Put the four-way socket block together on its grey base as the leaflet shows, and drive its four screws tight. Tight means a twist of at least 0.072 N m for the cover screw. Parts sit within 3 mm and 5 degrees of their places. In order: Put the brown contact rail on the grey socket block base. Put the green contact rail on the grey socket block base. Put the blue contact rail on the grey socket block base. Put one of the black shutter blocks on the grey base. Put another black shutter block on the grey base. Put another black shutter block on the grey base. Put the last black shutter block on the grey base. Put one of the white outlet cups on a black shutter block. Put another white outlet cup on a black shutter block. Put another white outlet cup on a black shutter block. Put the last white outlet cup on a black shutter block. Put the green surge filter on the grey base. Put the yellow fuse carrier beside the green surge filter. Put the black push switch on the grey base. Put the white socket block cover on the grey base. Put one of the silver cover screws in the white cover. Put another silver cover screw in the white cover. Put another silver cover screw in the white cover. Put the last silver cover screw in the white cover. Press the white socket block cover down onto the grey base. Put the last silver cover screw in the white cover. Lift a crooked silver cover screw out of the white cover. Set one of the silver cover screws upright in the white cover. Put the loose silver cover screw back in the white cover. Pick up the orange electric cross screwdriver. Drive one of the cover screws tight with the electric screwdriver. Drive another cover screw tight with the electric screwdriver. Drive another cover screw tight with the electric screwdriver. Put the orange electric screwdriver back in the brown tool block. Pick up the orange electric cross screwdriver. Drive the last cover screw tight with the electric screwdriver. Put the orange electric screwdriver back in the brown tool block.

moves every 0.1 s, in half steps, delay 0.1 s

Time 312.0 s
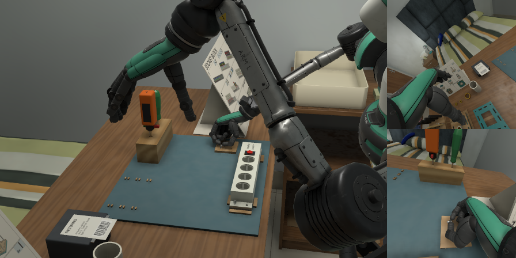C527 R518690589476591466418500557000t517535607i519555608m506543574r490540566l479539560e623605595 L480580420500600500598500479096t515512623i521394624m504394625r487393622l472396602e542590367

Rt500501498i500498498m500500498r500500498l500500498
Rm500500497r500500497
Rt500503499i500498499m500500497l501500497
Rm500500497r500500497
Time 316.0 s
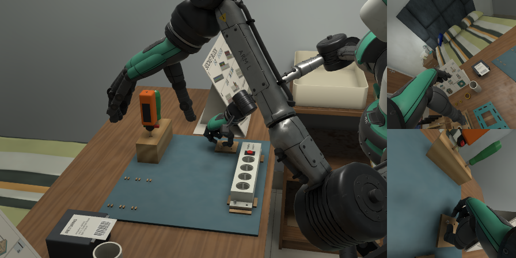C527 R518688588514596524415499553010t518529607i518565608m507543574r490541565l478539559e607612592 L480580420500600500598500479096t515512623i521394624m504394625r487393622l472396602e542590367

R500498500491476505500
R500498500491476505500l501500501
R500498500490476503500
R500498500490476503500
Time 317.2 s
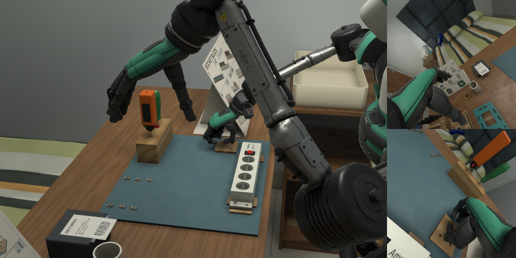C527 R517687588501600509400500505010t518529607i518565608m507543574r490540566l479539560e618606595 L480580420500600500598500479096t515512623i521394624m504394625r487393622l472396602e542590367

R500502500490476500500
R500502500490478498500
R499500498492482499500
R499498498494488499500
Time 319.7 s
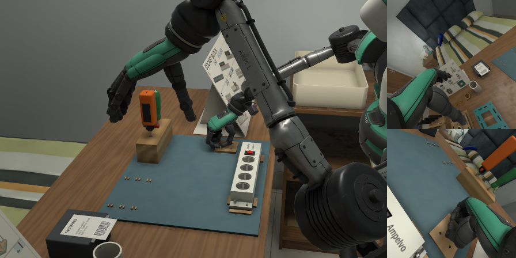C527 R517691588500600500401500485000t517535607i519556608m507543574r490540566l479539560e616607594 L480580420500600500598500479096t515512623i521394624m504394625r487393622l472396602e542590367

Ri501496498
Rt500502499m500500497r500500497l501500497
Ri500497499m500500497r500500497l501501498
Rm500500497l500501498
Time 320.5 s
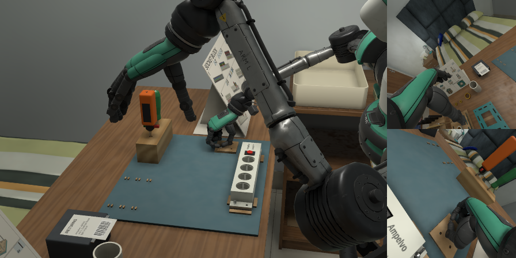C527 R517691588500600500401500485000t518535606i519554607m507544567r490540560l479540554e616607594 L480580420500600500598500479096t515512623i521394624m504394625r487393622l472396602e542590367

R500490500
R500480500
R500464497500496500500
R502450493500492500500
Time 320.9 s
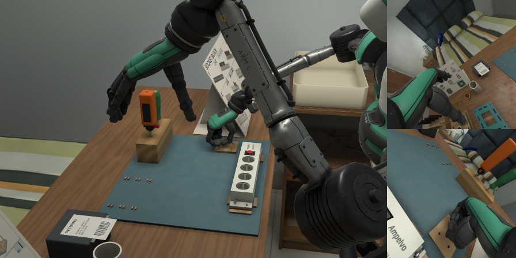C527 R517689588500600500401500484000t517535606i519554608m507544566r490541559l479540554e617606594 L480580421500600500598500479096t515512623i521394624m504394625r487393622l472396602e542590367

R503440479500480500500
R508436465500468500500
R507442452500456500500
R509452445499450498500
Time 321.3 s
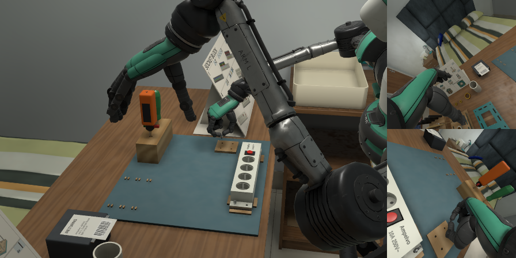C527 R518677583499600501405500469000t517535606i519554608m507544566r490541559l479540554e620603595 L480580421500600500598500479096t515512623i521394624m504394625r487393622l472396602e542590367

R510464443499446498500
R511470441500444500500e482496500
R511478441500442500500
R511480441500444500500
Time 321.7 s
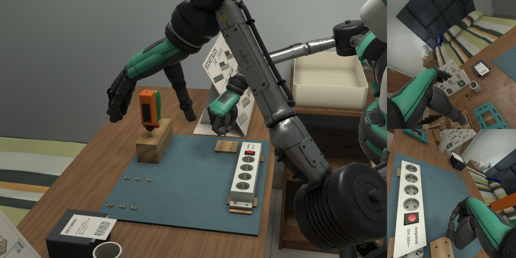C527 R520670571499600501423500436000t517535606i519554608m507544566r490541559l479540554e618602595 L480580421500600500598500479096t515512623i521394624m504394625r487393622l472396602e542590367

R513484440499444498500
R512486439499444498500
R510488440499444498500
R510490440499444498500
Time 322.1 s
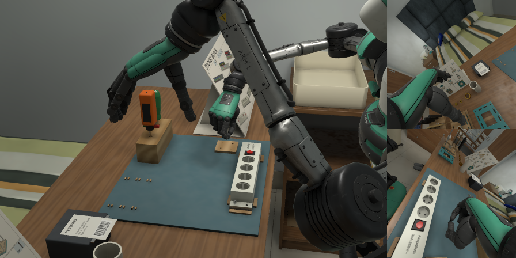C527 R522667559499600500454500411000t517535606i519554608m507544566r490541559l479540554e612604594 L480579420500600500598500479096t515512623i521394624m504394625r487393622l472396602e542590367

R511490441500444500500
R511492441500444500500
R511494441502444499500
R510494440502444499500e444506479
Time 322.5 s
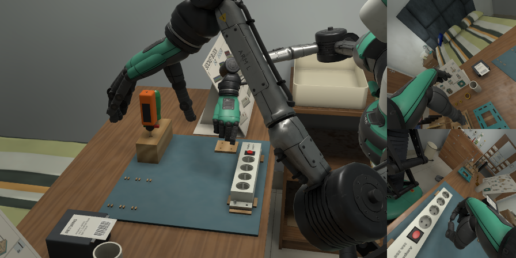C527 R524665547499600500491500400000t517535606i519554608m507544566r490541559l479540554e603607592 L480580421500600500598500479096t515512623i521394624m504394625r487393622l472396602e542590367

R510492440500444500500
R511494441499444498500
R513496440500444497500
R513498440502444499500
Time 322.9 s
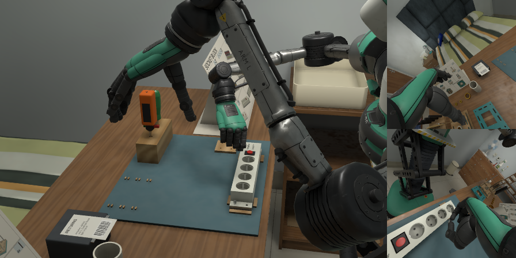C527 R526664535499600500530500405000t517535606i519554608m507544566r490541559l479540554e593608588 L480580420500600500598500479096t515512623i521394624m504394625r487393622l472396602e542589367

R510498440500444500500
R511500441500444500500
R510504440500444500500e444504458
R513508440502444499500e445502455
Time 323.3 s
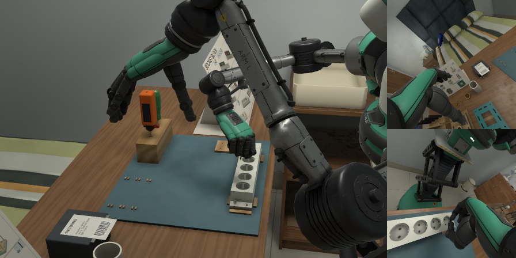C527 R528664523499600500565500424000t517535606i519554608m507544566r490541559l479540554e581611581 L480580420500600500598500479096t515512623i521394624m504394625r487393622l472396602e542589367

R511512441502444499500
R511518441500444500500
R510530443500446500500t501502500
R511546447500450500500
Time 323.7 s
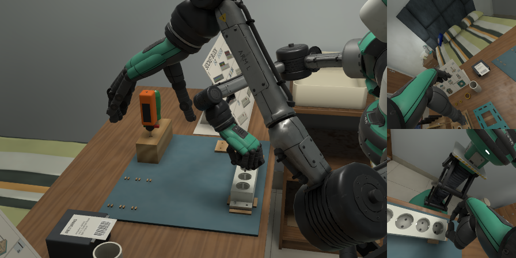C527 R530667511500600500589500455000t517535606i519554608m507544566r490541559l479540554e570612571 L480580420500600500598500479096t515512623i521394624m504394625r487393622l472396602e542590367

R508558460500462500500
R505566475500478500500
R503564487501490502500t500503499i500497499e492518478
R502552496
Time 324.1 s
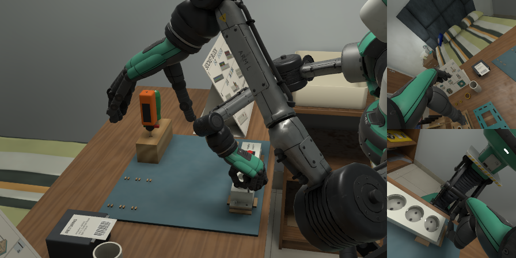C527 R531679504500600500597500476000t518535607i519554607m507544566r490541559l479540554e564617562 L480580420500600500598500479096t515512623i521394624m504394625r487393622l472396602e542590367

R500534500
hold
R500504500
hold
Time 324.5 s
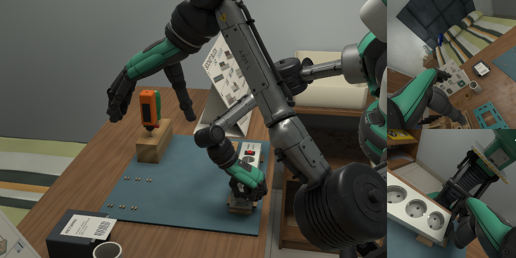C527 R531685503499600500597501477000t518535607i519554608m507544566r490541559l479540554e564619560 L480580420500600500598500479096t515512623i521394624m504394625r487393622l472396602e542590367

hold
R496502501499500498500
R493506498
R495510497
R499510498
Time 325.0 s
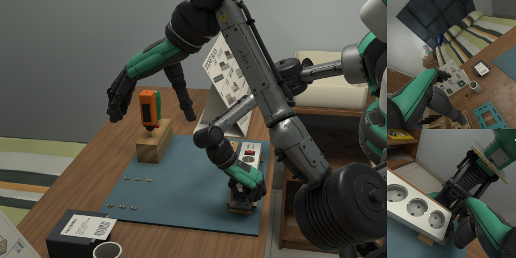C527 R530686503500600500597500477000t518535607i519554608m507544566r490541559l479540554e564620559 L480580421500600500598500479096t515512623i521394624m504394625r487393622l472396602e542590367

hold
R501502502
hold
hold
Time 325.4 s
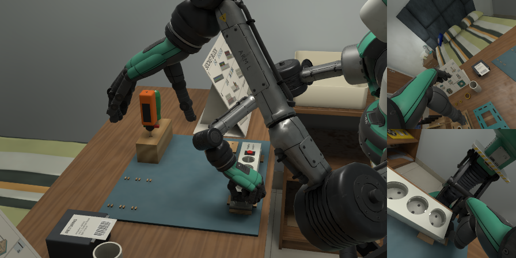C527 R530687503500600500597500477000t518535607i519554608m507544566r490541559l479540554e564620559 L480580420500600500598500479096t515512623i521394624m504394625r487393622l472396602e542590367

hold
R500502500
hold
R500504500
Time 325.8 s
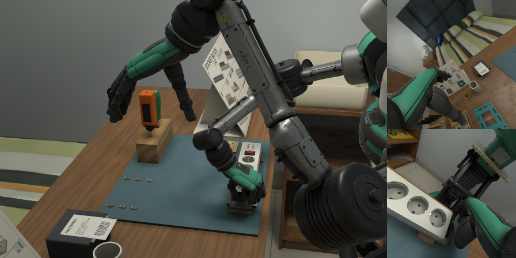C527 R530687503500600500597500477000t518535607i519554608m507544566r490541559l479540554e564620559 L480580420500600500598500479096t515512623i521394624m504394625r487393622l472396602e542590367

hold
hold
hold
hold
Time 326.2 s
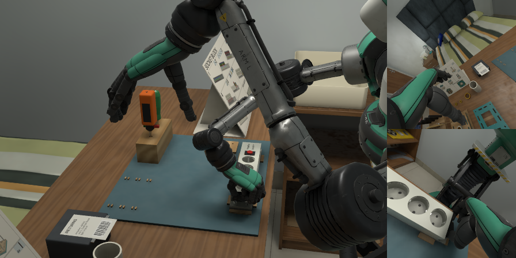C527 R530687504500600500597500477000t518535607i519554608m507544566r490541559l479540554e564620559 L480580421500600500598500479096t515512623i521394624m504394625r487393622l472396602e542590367

R502504499
hold
hold
R502498499
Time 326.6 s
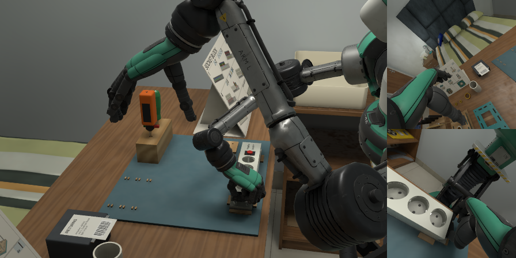C527 R530687504500600500597500477000t518535607i519554608m507544566r490541559l479540554e564620559 L480580421500600500598500479096t515512623i521394624m504394625r487393622l472396602e542590367

R502492499
hold
R500494500
R502498499
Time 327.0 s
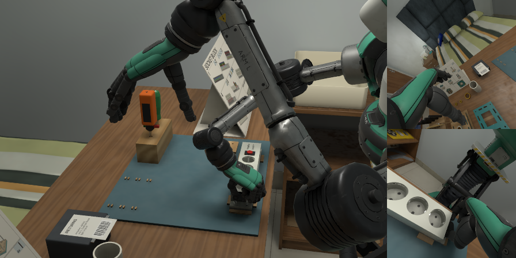C527 R530686503500600500597500477000t518535607i519554608m507544566r490541559l479540554e564620559 L480580420500600500598500479096t515512623i521394624m504394625r487393622l472396602e542590367

R503500497
R503504497
R502506499
R500506500
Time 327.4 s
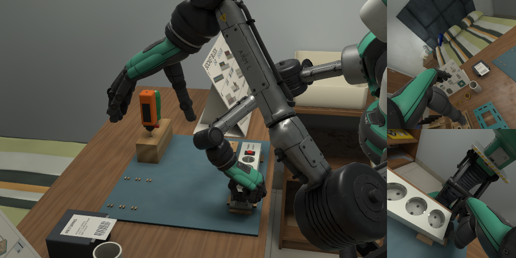C527 R530686503500600500597500477000t518535607i519554608m507544566r490541559l479540554e564620559 L480580420500600500598500479096t515512623i521394624m504394625r487393622l472396602e542590367

hold
hold
hold
R500504500
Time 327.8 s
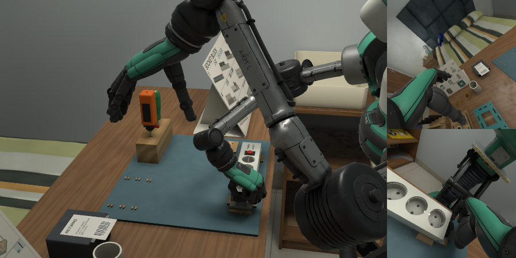C527 R530687503500600500597500477000t518535607i519554608m507544566r490541559l479540554e564620559 L480579420500600500598500478096t515512623i521394624m504394625r487393622l472396602e542590367

hold
hold
hold
R503498500
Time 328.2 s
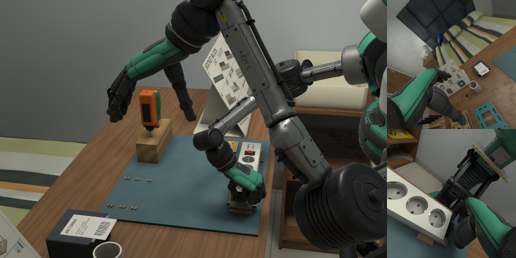C527 R530687503500600500597500477000t518535607i519554608m507544566r490541559l479540554e564620559 L480580420500600500598500478096t515512623i521394624m504394625r487393622l472396602e542590367

R503492500
R500492500t500504498
hold
R496500501
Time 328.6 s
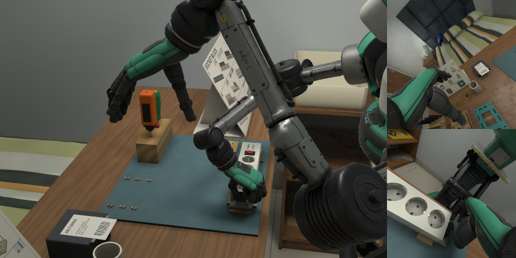C527 R530686503500600500597500477000t518535607i519554608m507544566r490541559l479540554e564620559 L480580420500600500598500479096t515512623i521394624m504394625r487393622l472396602e542590367

R494500502
R496504501
R497506500
R500506500
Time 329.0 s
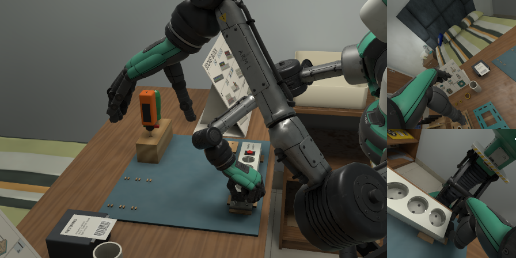C527 R529686503500600500597500477000t518535607i519554608m507544566r490541559l479540554e564620558 L480580420500600500598500479096t515512623i521394624m504394625r487393622l472396602e542590367

hold
hold
R500502500
R500504500
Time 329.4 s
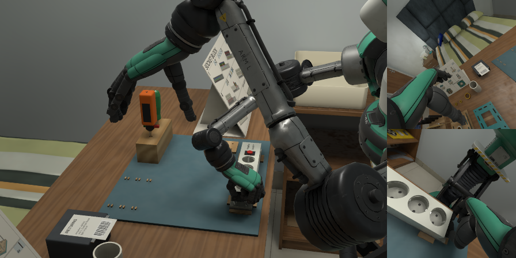C527 R529687503500600500597500477000t518535607i519554608m507544566r490541559l479540554e563620558 L480580420500600500598500478096t515512623i521394624m504394625r487393622l472396602e542590367

hold
hold
R502498499
R502492499
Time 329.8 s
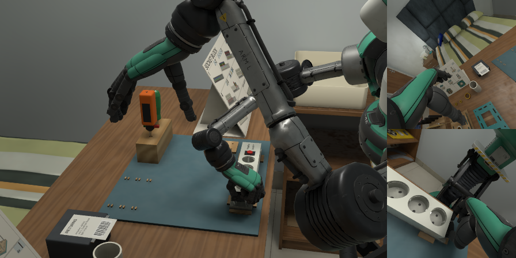C527 R529687503500600500597500477000t518535606i519554608m507544566r490541559l479540554e563621558 L480580420500600500598500478096t515512623i521394624m504394625r487393622l472396602e542590367

R500492500
hold
R502500499
R503500497
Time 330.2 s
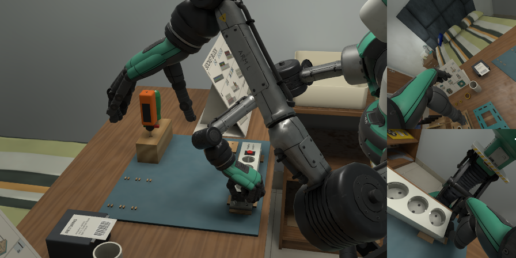C527 R529686503500600500597500477000t518535606i519554608m507544566r490541559l479540554e564620558 L480580420500600500598500479096t515512623i521394624m504394625r487393622l472396602e542590367

R503504497
R502506499
R502506499
hold
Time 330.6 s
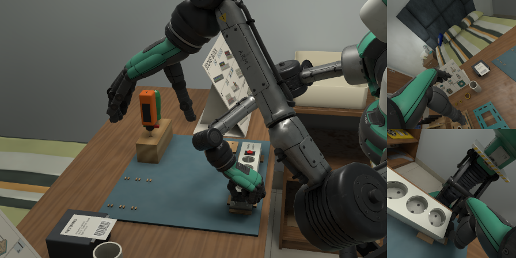C527 R530687503500600500597500477000t518535606i519554608m507544566r490541559l479540554e564621558 L480580420500600500598500479096t515512623i521394624m504394625r487393622l472396602e542590367

hold
R500502500
R500504500
hold
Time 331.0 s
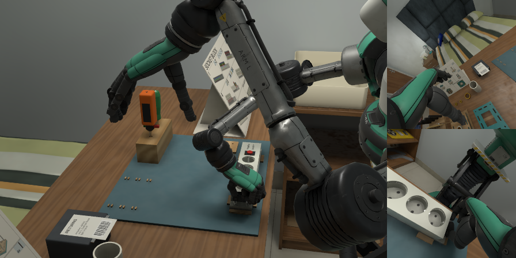C527 R530687503500600500597500477000t518535606i519554608m507544566r490541559l479540554e564621558 L480580420500600500598500478096t515512623i521394624m504394625r487393622l472396602e542590367

hold
R500498500
R500492500
hold
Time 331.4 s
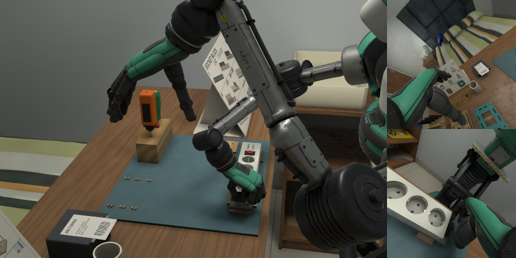C527 R530687503500600500597500477000t518535606i519554608m507544566r490541559l479540554e564621558 L480580420500600500598500479096t515512623i521394624m504394625r487393622l472396602e542590367

hold
R503500503
R504500505
R504504505
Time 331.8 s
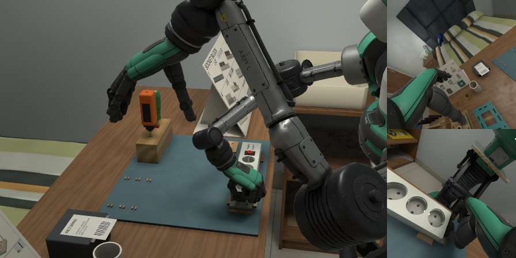C527 R530686503500600500597500477000t518535606i519554608m507544566r490541559l479540554e564620558 L480580420500600500598500479096t515512623i521394624m504394625r487393622l472396602e542590367

R501506504t500503499i501496498
R500506503
R500502500
hold
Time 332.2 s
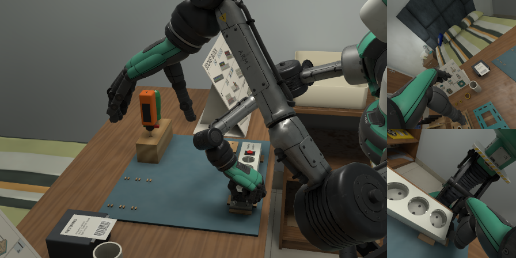C527 R530687504500600500597500477000t518535607i519554608m507544566r490541559l479540554e564621559 L480580420500600500598500479096t515512623i521394624m504394625r487393622l472396602e542590367

hold
hold
R500502500
hold
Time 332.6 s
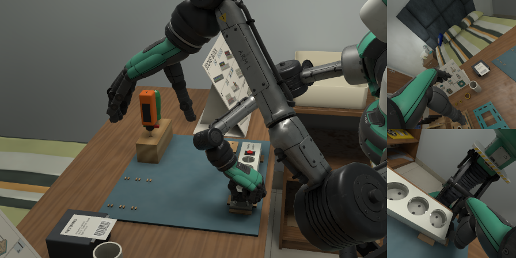C527 R530687504500600500597500477000t518535607i519554608m507544566r490541559l479540554e564621559 L480580421500600500598500478096t515512623i521394624m504394625r487393622l472396602e542590367

hold
R500504500
hold
hold
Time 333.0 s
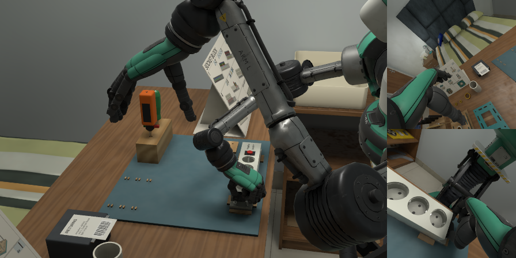C527 R530687504500600500597500477000t518535607i519553607m507544566r490541559l479540554e564621559 L480580420500600500598500479096t515512623i521394624m504394625r487393622l472396602e542590367

hold
R503496500
R503492500
R500492500
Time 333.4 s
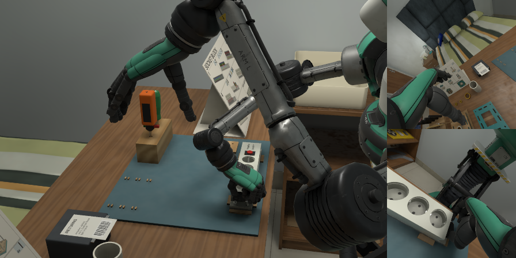C527 R530687504500600500597500477000t518535607i519553608m507544566r490541559l479540554e564621559 L480580420500600500598500479096t515512623i521394624m504394625r487393622l472396602e542590367

hold
R497498500
R496500501
R497504500
